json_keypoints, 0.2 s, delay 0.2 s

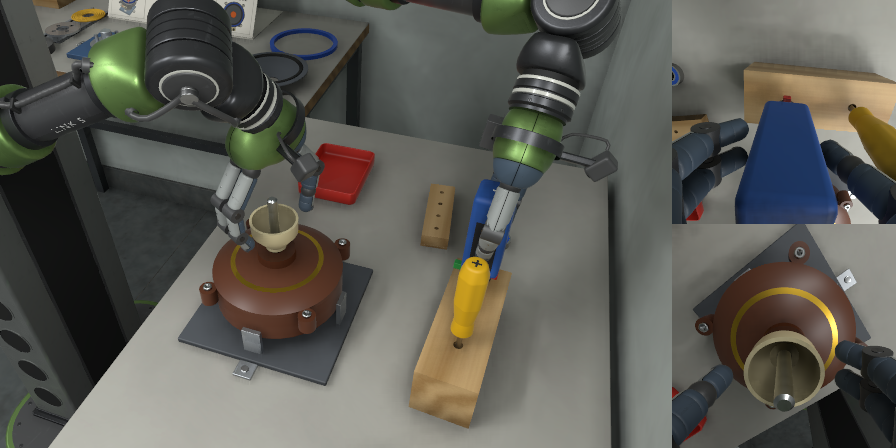R 418 -95 157, 0 0 -100, -51 -86 0, 75, tips 0 -47 146, 12 45 147, -12 45 147. L 662 -54 173, -11 1 -99, -8 -100 0, 51, tips 0 34 145, 12 -34 146, -12 -34 146. Base. Camera 652 -562 597, -24 71 -66, 95 32 0
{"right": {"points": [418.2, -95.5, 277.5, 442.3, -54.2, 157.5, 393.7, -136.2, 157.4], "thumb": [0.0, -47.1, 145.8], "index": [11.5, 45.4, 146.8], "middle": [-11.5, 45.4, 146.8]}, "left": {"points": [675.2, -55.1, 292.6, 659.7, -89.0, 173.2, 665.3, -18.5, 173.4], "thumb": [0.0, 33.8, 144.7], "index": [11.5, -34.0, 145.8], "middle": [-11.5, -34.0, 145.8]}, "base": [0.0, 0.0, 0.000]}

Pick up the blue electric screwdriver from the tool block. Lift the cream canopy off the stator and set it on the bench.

{"right": {"points": [417.5, -95.5, 273.1, 442.0, -53.9, 153.3, 393.1, -136.2, 153.0], "thumb": [0.0, -47.3, 145.8], "index": [11.5, 45.8, 146.8], "middle": [-11.5, 45.8, 146.8]}, "left": {"points": [674.6, -53.9, 273.0, 659.0, -92.3, 153.6, 665.3, -13.0, 153.8], "thumb": [0.0, 39.4, 145.4], "index": [11.5, -37.9, 146.3], "middle": [-11.5, -37.8, 146.3]}}
